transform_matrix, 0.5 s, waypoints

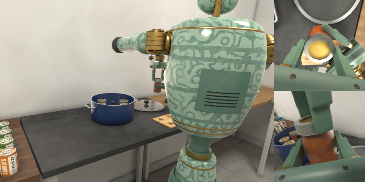R 436 200 194, 0 100 -1, 100 0 0, 57. L 436 194 240, -1 -1 -100, 44 -90 0, 57. Base. Camera -872 290 479, 97 3 -25, 5 -100 6
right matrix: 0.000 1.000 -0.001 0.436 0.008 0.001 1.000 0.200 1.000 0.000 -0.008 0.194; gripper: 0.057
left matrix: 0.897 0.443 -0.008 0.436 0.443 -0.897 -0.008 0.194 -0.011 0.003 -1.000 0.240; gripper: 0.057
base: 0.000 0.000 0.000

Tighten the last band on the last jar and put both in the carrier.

right matrix: 0.000 1.000 -0.001 0.436 0.009 0.001 1.000 0.200 1.000 0.000 -0.009 0.193; gripper: 0.047
left matrix: 0.868 -0.497 -0.015 0.436 -0.497 -0.868 0.009 0.195 -0.018 0.000 -1.000 0.240; gripper: 0.048
